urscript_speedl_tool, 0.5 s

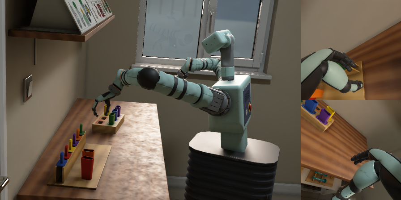R 160 526 2168, 0 100 0, -93 0 36, 81, tips 13 -10 103, 18 89 104, 3 90 105. L -187 551 1751, -1 100 1, 90 1 43, 33, tips 12 -16 105, 20 -62 105, 6 -62 106. Base. Camera 691, 2 26 97, 100 -8 0

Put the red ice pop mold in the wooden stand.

speedl(in_tool([0.001, 0.000, 0.000, 0.00, 0.00, 0.00]), a=5) # right
rq_move(0) # right
set_thumb([0.000, 0.000, 0.000]) # right
set_index([0.000, 0.000, 0.000]) # right
set_middle([0.000, 0.000, 0.000]) # right
speedl(in_tool([-0.207, -0.102, -0.004, 0.00, 0.00, -0.52]), a=5) # left
rq_move(151) # left
set_thumb([0.000, 0.000, 0.000]) # left
set_index([0.000, 0.000, 0.000]) # left
set_middle([0.000, 0.000, 0.000]) # left
set_base([0.000, 0.000, 0.000])
